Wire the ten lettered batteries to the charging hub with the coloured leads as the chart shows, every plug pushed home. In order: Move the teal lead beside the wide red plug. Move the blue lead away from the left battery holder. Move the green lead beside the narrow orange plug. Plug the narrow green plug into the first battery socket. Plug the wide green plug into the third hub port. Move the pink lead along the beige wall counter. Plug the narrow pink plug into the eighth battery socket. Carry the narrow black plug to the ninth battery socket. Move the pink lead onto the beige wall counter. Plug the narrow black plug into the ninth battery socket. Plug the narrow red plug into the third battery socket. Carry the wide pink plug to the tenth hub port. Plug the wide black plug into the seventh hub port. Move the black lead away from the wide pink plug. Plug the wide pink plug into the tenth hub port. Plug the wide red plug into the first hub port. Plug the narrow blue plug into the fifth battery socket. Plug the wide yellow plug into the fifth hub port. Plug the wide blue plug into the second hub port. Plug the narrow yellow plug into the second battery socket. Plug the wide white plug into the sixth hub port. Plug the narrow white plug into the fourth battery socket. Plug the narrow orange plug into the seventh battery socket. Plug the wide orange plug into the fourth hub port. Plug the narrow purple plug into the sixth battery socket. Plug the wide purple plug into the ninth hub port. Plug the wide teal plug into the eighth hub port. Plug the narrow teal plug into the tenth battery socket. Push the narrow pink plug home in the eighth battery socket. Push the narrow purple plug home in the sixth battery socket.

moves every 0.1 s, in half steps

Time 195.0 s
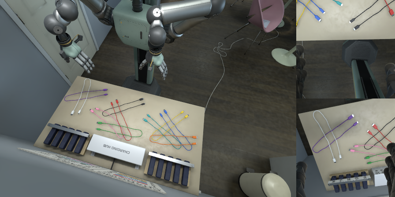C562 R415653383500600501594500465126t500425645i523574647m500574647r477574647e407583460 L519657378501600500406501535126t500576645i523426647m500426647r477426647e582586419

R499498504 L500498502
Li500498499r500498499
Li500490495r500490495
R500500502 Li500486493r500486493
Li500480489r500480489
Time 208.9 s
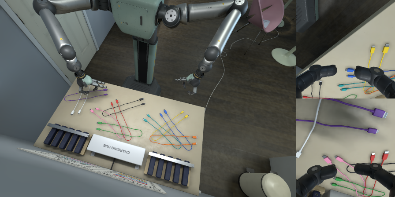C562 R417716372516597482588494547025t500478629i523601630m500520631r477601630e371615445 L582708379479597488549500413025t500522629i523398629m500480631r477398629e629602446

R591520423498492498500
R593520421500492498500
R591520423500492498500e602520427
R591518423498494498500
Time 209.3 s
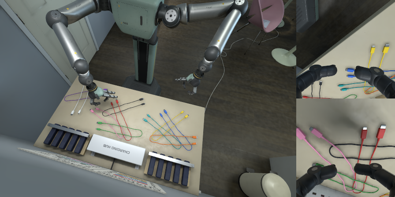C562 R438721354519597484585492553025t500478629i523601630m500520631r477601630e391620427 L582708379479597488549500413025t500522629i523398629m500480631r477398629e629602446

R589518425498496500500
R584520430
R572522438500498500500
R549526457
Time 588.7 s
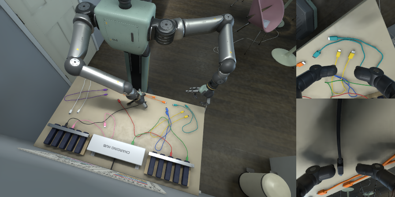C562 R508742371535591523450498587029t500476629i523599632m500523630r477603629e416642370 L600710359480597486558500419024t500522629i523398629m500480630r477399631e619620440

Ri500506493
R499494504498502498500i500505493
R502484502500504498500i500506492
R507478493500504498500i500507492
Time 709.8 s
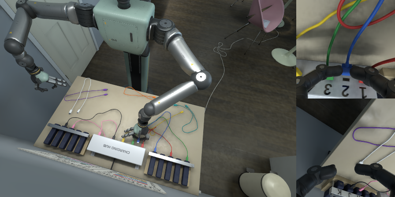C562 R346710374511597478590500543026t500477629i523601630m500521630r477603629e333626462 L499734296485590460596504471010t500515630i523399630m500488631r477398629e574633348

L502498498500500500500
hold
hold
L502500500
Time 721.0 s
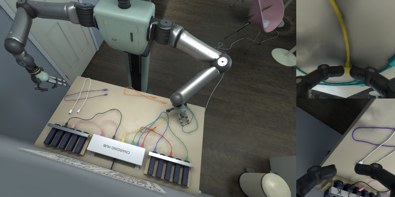C562 R346709374511597478590500543026t500477629i523601630m500521630r477603629e333626462 L580741350539592501485505599007t500515629i523399631m500491630r477407637e603631373

Li500498498r500490491
Li500502502
Li500504503
hold
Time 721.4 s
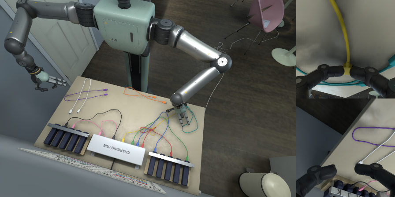C562 R346709374511597478590500543026t500477629i523601630m500521630r477603629e333626462 L580741350539592501485505599007t500515629i523398629m500491630r477397628e603631373

hold
L497472483500524500500
L493450467498550500500
L494454459498562500500
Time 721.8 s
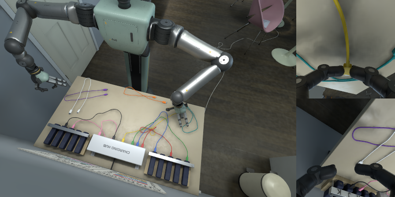C562 R346709374511597478590500543026t500477629i523601630m500521630r477603629e333626462 L579736346539592494503505600007t500515629i523399630m500491630r477397628e605629375

L499470455500566498500
L501478454500566498500
L503484454500566500500
L505486454500568500500
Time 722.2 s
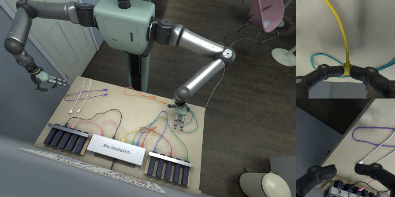C562 R346709374511597478590500543026t500477629i523601630m500521630r477603629e333626462 L578731335531592476551505586007t500515629i523399630m500491630r477397628e611629385

L504486450498568498500
L500488447498568498500
L497492443500568500500
L495494441500566500500
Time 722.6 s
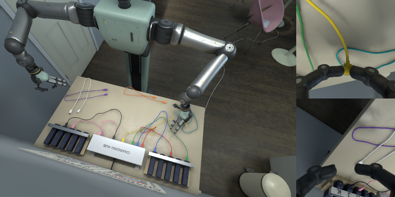C562 R346709374511597478590500543026t500477629i523601630m500521630r477603629e333626462 L577729323516592464586505550007t500515629i523399630m500491630r477397628e615630395

L493494438498568500500
L490496432498570500500
L487500427500568500500
L482502420500564500500
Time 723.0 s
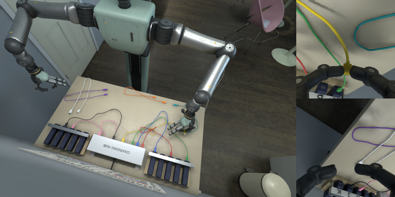C562 R346709374511597478590500543026t500477629i523601630m500521630r477603629e333626462 L574729308496592461600505501007t500515629i523399630m500491630r477397628e614630392

L478502418498558500500
L478500430498536500500e468490434
L483500443500514500500e467490440
L480506434500506502500e458494431
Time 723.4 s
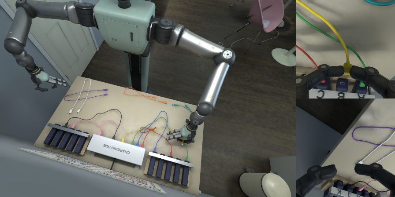C562 R346709374511597478590500543026t500477629i523601630m500521630r477603629e333625462 L570730291485592464596505473007t500515629i523399630m500491630r477397628e607628379

L477514426500504502500e447500425
L481514436
L488512462
L496506485
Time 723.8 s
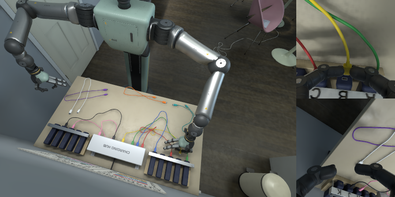C562 R346710374511597478590500543026t500477629i523601630m500521630r477603629e333626462 L566733278484592464596506471007t500515629i523399630m500491630r477397628e598629366

L500498498498500500500
hold
L500498502
hold
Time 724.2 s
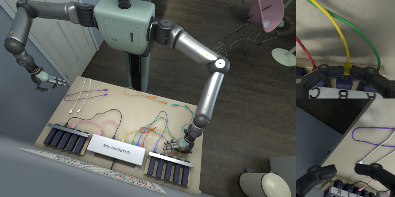C562 R346709374511597478590500543026t500477629i523601630m500521630r477603629e333626463 L566733277484592464596505471007t500515629i523399630m500491630r477397628e597629366

hold
hold
hold
hold
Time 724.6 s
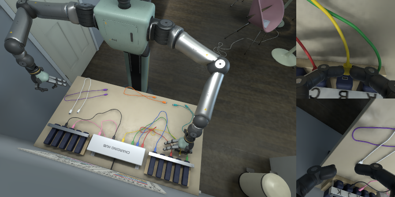C562 R346709374511597478590500543026t500477629i523601630m500521630r477603629e333626462 L565733277484592464596505471007t500515629i523399630m500491630r477397628e597629366

hold
L497500495502500500500
L492502489506498501500
L492502487
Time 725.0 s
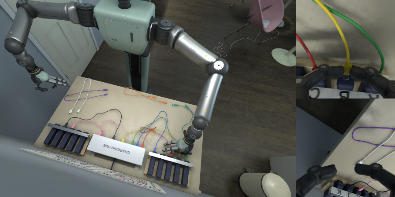C562 R346709374511597478590500543026t500477629i523601630m500521630r477603629e333626462 L564734275484593466596507472007t500515629i523399630m500491630r477397628e595629364

L496498487
L498496490
L499498494
L499498496
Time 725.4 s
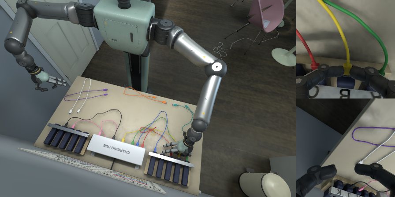C562 R346709374511597478590500543026t500477629i523601630m500521630r477603629e333626463 L564734273484593466596507472007t500515629i523399630m500490630r477397628e593629362

hold
L500500498
L503500496500502500500
L501498492500508500500
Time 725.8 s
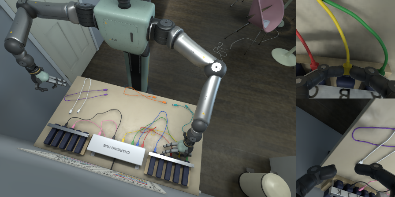C562 R346709374511597478590500543026t500477629i523601630m500521630r477603629e333626462 L564734273483593466595506471007t500515629i523399630m500490630r477397628e593630361

L500498490500512500500
L496498485
L495496481498504502500
L493496479
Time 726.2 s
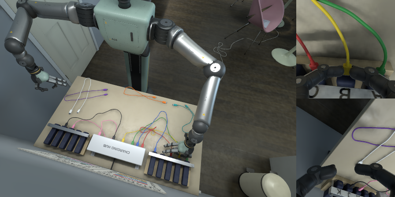C562 R346709374511597478590500543026t500477629i523601630m500521630r477603629e333626462 L564734272481593468594507466007t500515629i523399630m500490630r477397628e591630360

L495496481498500500500
L496498485
hold
L498496490
L497496491
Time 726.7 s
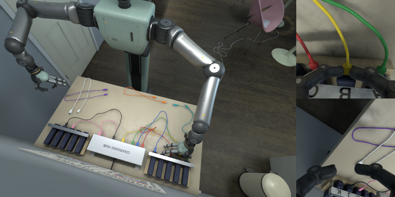C562 R346709374511597478590500543026t500477629i523601630m500521630r477603629e333626462 L564734271482593468594506466007t500515629i523399630m500490630r477397628e590630359

L497498493
hold
hold
R509482493498504500500 L499498496t500490494i500503503m500515491
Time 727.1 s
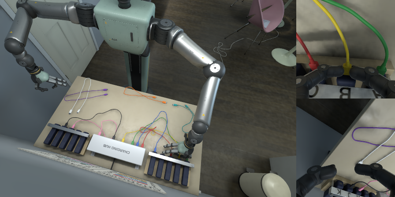C562 R346709374511597478590500543026t500477629i523601630m500521630r477603629e333626462 L564734271482593467594506467007t500515629i523399630m500490630r477397628e591630360

R523474481496512497500 L498498498t500500499i500501500m500501500
R547508461493526495500 Lt500501500i500500499m500500501
R568550442489540492500 L498492498t500501500i500499499m500499500
R577572433485550490500 L500470500500502500500t500501500i500498499m500499500
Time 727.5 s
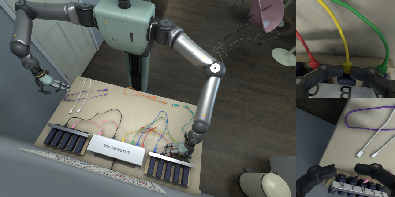C562 R355712366509595471597498525026t500477629i523601630m500521630r477603629e333626457 L563733271482593467594507466008t500516629i523400631m500490631r477397628e591630360

R577570435481550491500e505510430 L504446511500504500500t500502500m500496500
R569568446483544493500e507512426 L519438547500508498500t500505500i500499500m500493500r500500501
R560562455486534496500 L535444586503514496500t500507500i500499499m500491500
R539556472490520498500 L544462606505520497500t500505500
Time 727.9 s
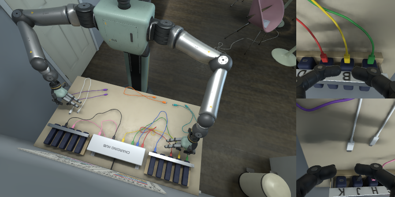C562 R370727352502591459600494493026t500477629i523601630m500521630r477603629e334629441 L567722280481593469592505460017t500519629i523398630m500484631r477396628e601625370

R521546485494508499500 L547476613505524497500
R507528497 L547482617505528495500m500498500
R500508500 L545484614505528493500
L545484612505528493500i500499500
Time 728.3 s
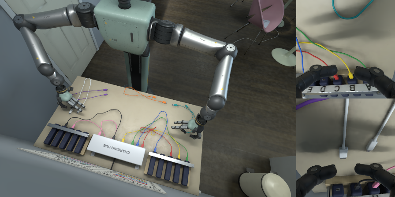C562 R373734350501590457599494489026t500477629i523601630m500521630r477603629e335632437 L578717305479594475582503443024t500522629i523398629m500480631r477397629e614628391

L547484615505530493500
L547482617505530493500
L547482617505528493500
L545484616505524495500e510510593
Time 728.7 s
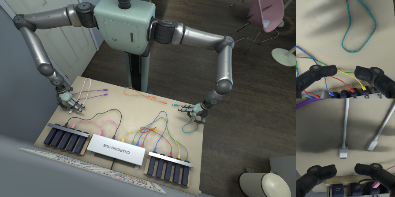C562 R373734350501590457599494489026t500477629i523601630m500521630r477603629e335632437 L588714329479596482568501427025t500522629i523397629m500480631r477397629e620634413

L545484616503522494500e507482598
L542484606503516494500e502462589
L538486595503510496500e495452582
L527488571500506498500e491454561
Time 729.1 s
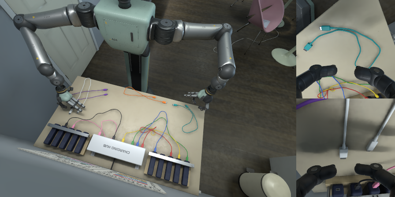C562 R373734350501590457599494489026t500477629i523601630m500521630r477603629e335632436 L597711352480597485559500419025t500522629i523397629m500480631r477397629e620628434

R500500502 L520492552e493464545
R500500502 L512494528e495478521
hold
hold
